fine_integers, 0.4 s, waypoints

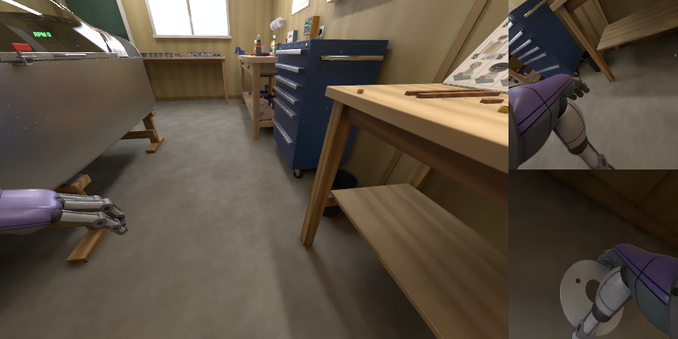R 230 -410 65, 1 2 -100, -29 -96 -3, 96, tips 15 -17 120, 21 111 120, 4 109 124, -13 108 121. L 417 268 670, 0 0 -100, -71 70 0, 96, tips 15 26 115, 22 -118 116, 4 -119 117, -12 -120 113. Base. Head 0 34. Camera 295 0 907, 83 0 -56, 0 -100 0
23047,-40954,6522,-30826,4552,-30,9600,1533,-1739,12041,2107,11118,12036,380,10889,12396,-1250,10825,12067,41736,26818,67018,12062,-28994,1,9600,1496,2554,11511,2155,-11837,11590,373,-11928,11705,-1227,-11993,11349,0,0,0,12,6004

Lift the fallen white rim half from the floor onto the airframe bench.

25398,-40109,11332,-30829,4548,-37,5752,1573,1876,12650,2043,8566,12814,432,8594,12498,-1202,10126,12252,41734,26824,67018,12062,-28996,3,9600,1435,2658,11455,2153,-11830,11546,368,-11929,11700,-1222,-11995,11346,-8,2,0,8,6003
